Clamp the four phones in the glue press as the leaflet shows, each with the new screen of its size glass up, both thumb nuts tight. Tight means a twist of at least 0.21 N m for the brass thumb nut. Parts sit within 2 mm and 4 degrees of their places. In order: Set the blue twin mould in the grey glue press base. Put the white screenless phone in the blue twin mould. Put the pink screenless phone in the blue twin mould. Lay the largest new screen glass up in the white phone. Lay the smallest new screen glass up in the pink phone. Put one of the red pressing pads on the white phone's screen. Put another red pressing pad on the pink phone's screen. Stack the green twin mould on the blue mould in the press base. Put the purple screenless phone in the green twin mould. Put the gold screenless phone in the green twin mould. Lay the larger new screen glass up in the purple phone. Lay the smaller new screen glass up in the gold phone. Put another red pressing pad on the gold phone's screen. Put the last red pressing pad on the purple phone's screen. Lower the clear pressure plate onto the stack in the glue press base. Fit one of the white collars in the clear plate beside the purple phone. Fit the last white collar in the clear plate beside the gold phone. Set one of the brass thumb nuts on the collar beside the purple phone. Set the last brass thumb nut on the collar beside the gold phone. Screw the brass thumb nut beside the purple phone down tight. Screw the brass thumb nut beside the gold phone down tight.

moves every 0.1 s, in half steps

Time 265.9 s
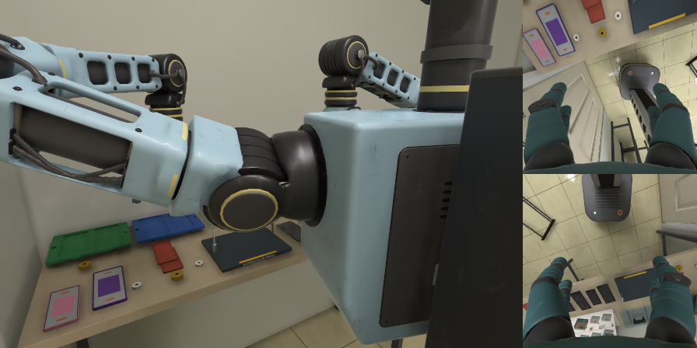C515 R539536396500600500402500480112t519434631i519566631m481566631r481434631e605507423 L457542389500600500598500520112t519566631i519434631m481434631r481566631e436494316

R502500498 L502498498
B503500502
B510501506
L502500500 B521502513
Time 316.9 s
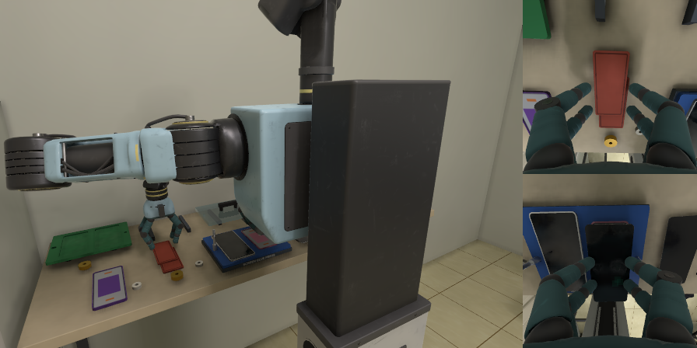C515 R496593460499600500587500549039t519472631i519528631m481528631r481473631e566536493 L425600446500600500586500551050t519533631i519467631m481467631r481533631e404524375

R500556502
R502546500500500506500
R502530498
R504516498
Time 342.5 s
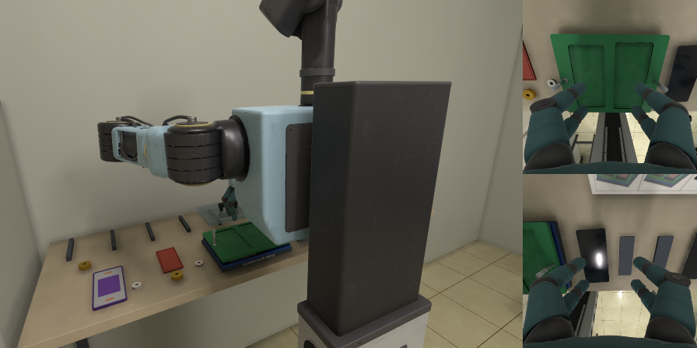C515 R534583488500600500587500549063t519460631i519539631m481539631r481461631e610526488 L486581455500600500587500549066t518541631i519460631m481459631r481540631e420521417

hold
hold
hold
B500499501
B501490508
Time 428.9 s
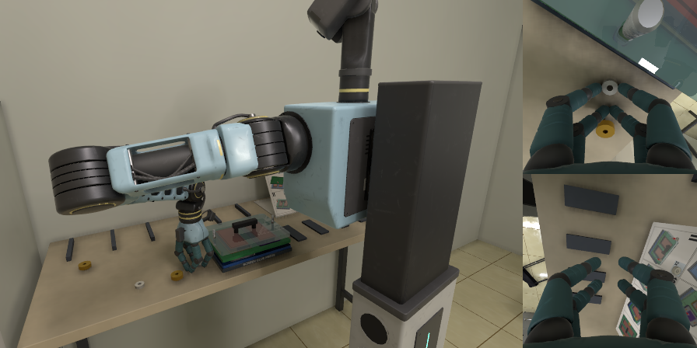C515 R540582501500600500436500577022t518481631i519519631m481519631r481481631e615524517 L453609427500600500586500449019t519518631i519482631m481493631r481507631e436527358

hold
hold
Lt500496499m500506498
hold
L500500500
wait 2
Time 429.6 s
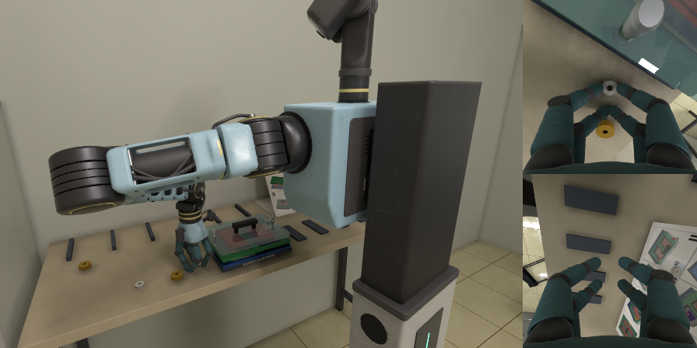C515 R540582501500600500436500577022t518481631i519519631m481519631r481481631e615524517 L453609427500600500586500449017t519516631i519483631m481494631r481506631e436527358

L500478498
L500454500
L504422502
L512402506500498500500
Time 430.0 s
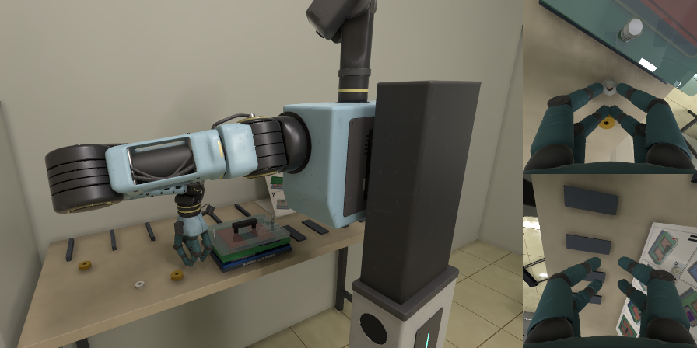C515 R540582501500600500436500577022t518481631i519519631m481519631r481481631e615524517 L453602428500600500586500449016t519516631i519483631m481493631r481506631e436526356

L528392517500492500500
L545396529498486500500
L567412546498480500500e474486571
R502500500 L583432558498474500500e469488597
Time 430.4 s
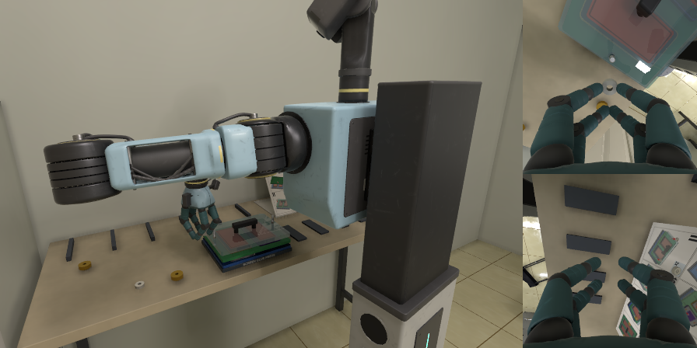C515 R540582501500600500436500577022t518481631i519519631m481519631r481481631e615524517 L459585432500600500589500455016t519516631i519483631m481493631r481506631e434523360

L594454564500472500500e475492621
L602470567500472500500e483496634
L606486567500472500500
L608496567500472498500
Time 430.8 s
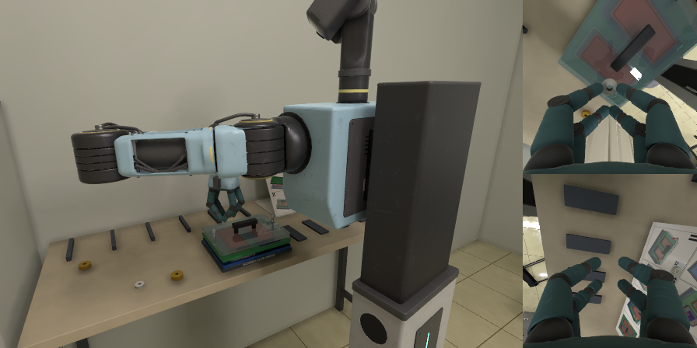C515 R540582501500600500436500577022t518481631i519519631m481519631r481481631e615524517 L476578444499600500596501471016t519516631i519483631m481493631r481506631e431522383

L608508565500472498500
L608516563502474498500
L607522559502474498500
L603526555502474498500
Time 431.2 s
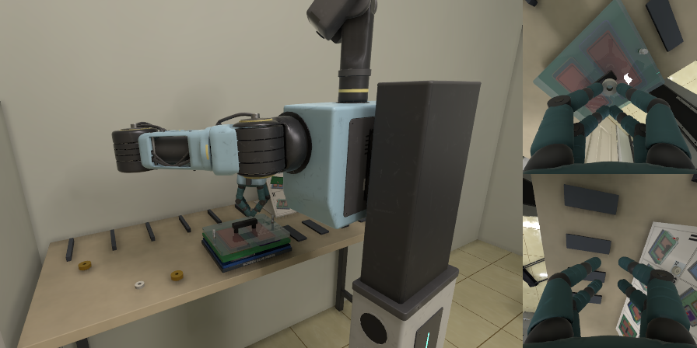C515 R540582501500600500436500577022t518481631i519519631m481519631r481481631e615524517 L495580455499600499599501487016t519516631i519483631m481493631r481506631e436524407

L587524546502478498500
L569520536502482498500
L541512521
hold
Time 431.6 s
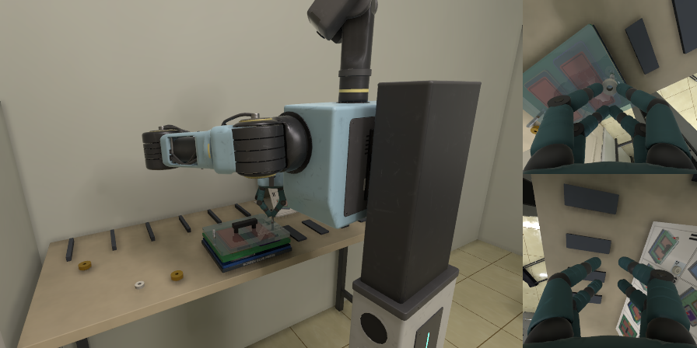C515 R541582502500600500436500577022t518481631i519519631m481519631r481481631e615524517 L508584462500600499600500499016t519516631i519483631m481493631r481506631e444527421

hold
L500500498502500500500
hold
L500500498
hold
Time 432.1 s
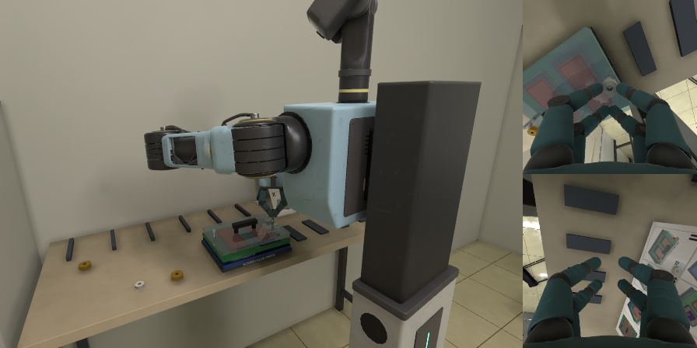C515 R541582501500600500436500577022t518481631i519519631m481519631r481481631e615524517 L508584463500600500600500499016t519516631i519483631m481493631r481506631e444528421

hold
hold
L498500498
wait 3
L500502496
L500506496
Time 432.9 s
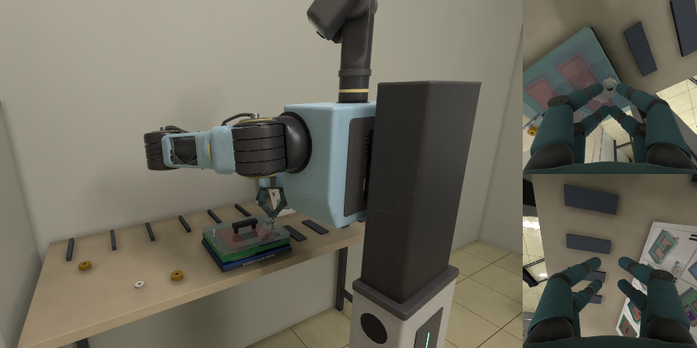C515 R541582501500600500436500577022t518481631i519519631m481519631r481481631e615524517 L508585462500600500600500499016t519516631i519483631m481493631r481506631e444528421

L500510496
L500510498
L500510498
L500508498
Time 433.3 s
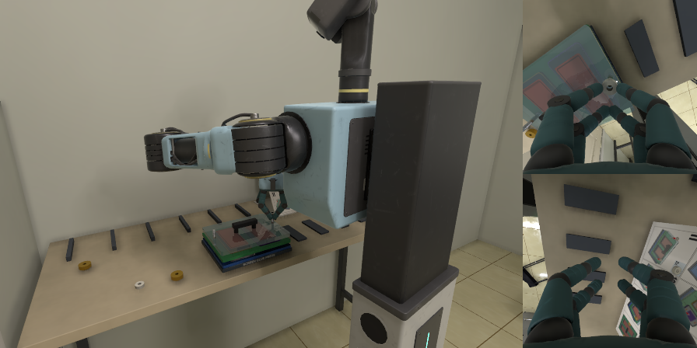C515 R541582501500600500436500577022t518481631i519519631m481519631r481481631e615524517 L508587462500600500600500499016t519516631i519483631m481493631r481506631e444529421

L500508498
L500506498
L500506498
L500506498
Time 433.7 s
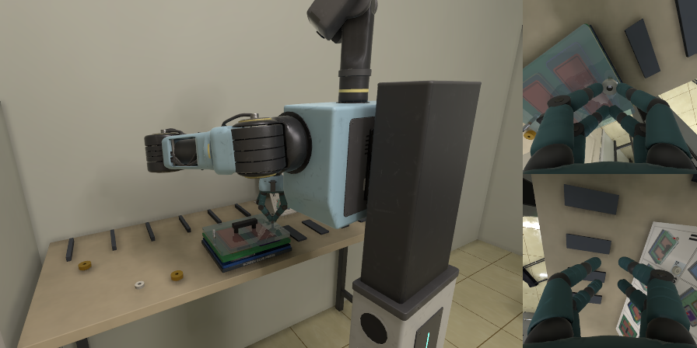C515 R541582501500600500436500577022t518481631i519519631m481519631r481481631e615524517 L508588462500600500600500499016t519516631i519483631m481493631r481506631e444529421

hold
hold
hold
L500506498
L500512498
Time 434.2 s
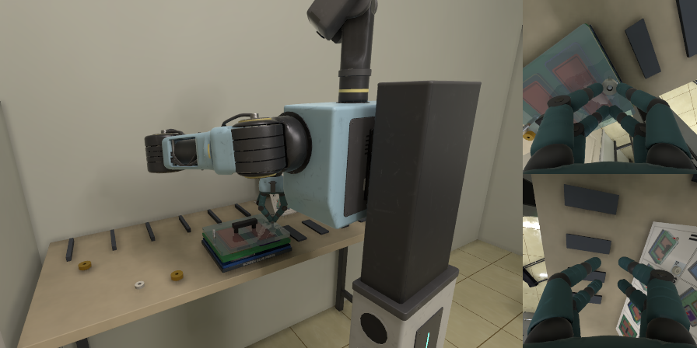C515 R541582501500600500436500577022t518481631i519519631m481519631r481481631e615524517 L508589462500600500600500499016t519516631i519483631m481493631r481506631e444530421

L500520496
L500524496
L500522498
L500518498t500498499i500505499m500504498r500495498
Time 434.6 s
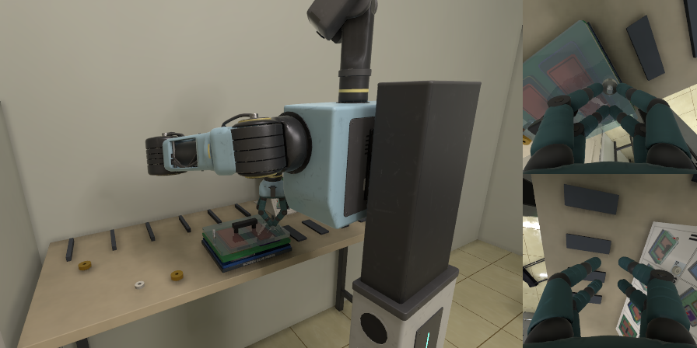C515 R541582501500600500436500577022t518481631i519519631m481519631r481481631e615524517 L508593462500600500600500499016t519516631i519483631m481493631r481506631e444531420

L500510498t500499500i500502500m500501500r500498500
Lt500501500i500499500m500499500r500501500
L500502498t500503500i500497500m500497500r500503500
Lt500505500i500495500m500495500r500506500
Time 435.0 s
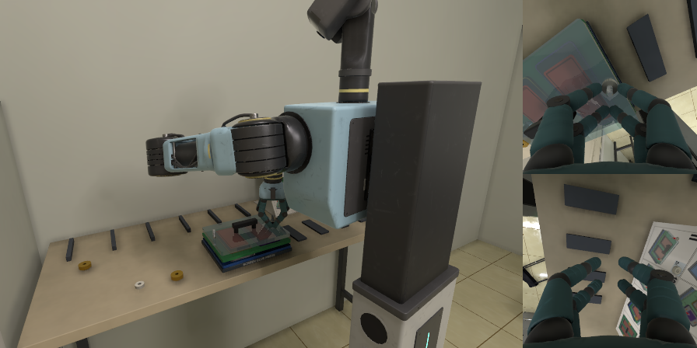C515 R541582501500600500436500577022t518481631i519519631m481519631r481481631e615524517 L508594462500600500600500499019t519517631i519482631m481492631r481507631e445532420

Lt500507500i500492500m500487500r500514500
Lt500503500i500491500m500485500r500516500
Lt500499500i500491500m500485500r500516500
Lt500498500i500493500m500488500r500513500
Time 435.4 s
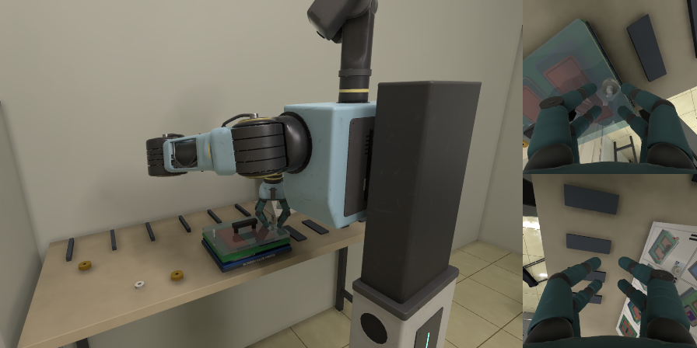C515 R541582501500600500436500577022t518481631i519519631m481519631r481481631e615524517 L508594462500600500600500499031t519522631i519474630m481479630r481521630e445532420

Lm500492500
hold
Li500498501m500498501
L500500498i500499501m500499501r500501501
L500498498i500500501m500500501r500499501
L500492498i500501501m500501501r500495501
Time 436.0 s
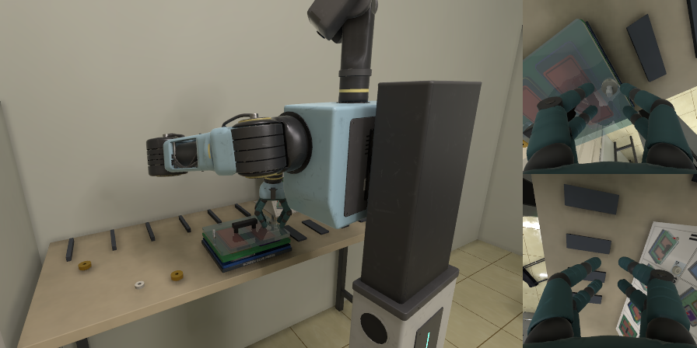C515 R541582501500600500436500577022t518481631i519519631m481519631r481481631e615524517 L508594462500600500600500499033t519521631i519472631m481474631r481527631e445532421

L500476498m500502500r500494500
L498458496i500504500m500504500
L496446494i500507500m500504500
L488442492500498500500t500499500m500504500r500498500e486464490
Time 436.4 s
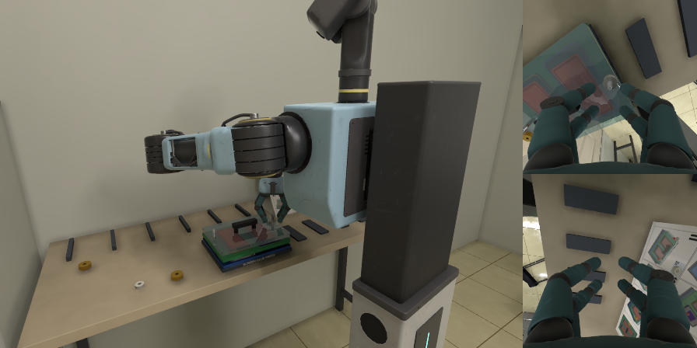C515 R541582501500600500436500577022t518481631i519519631m481519631r481481631e615524517 L508588462500600500600500499030t519521631i519475632m481477631r481522631e444529420

L470448481500494500500i500502499m500502500e477468471
L451454471500490500500t500495499i500506498m500507498r500493498
L425464454500486500500t500499500i500502500m500501500r500499500
L403474441498484500500t500501500
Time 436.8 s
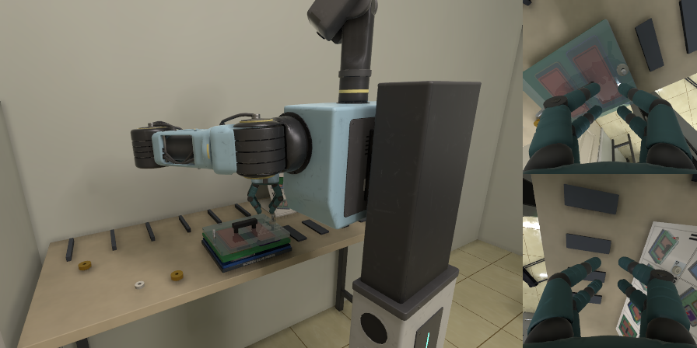C515 R541582502500600500436500577022t518481631i519519631m481519631r481481631e615524517 L500579458500600501600500504022t519518630i519480630m481482630r481518630e439524412

L390486433498482500500
L386496429498482500500
L386510427498482500500
L388520425498480502500
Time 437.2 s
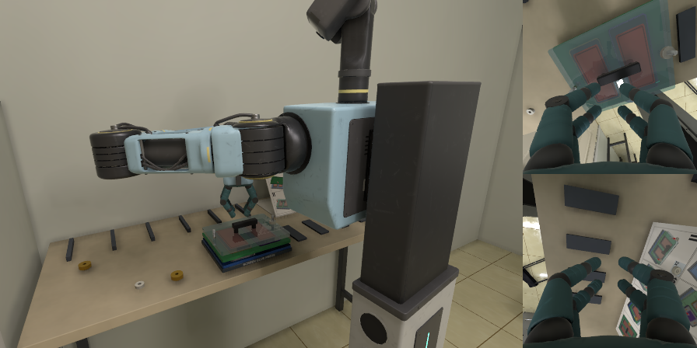C515 R540582501500600500436500577022t518481631i519519631m481519631r481481631e615524517 L481578447501600501599499515024t519520631i519480631m481480631r481520631e431523388

L390530425498480502500
L394538425498480502500
L396542423498482502500
L398544421498482502500
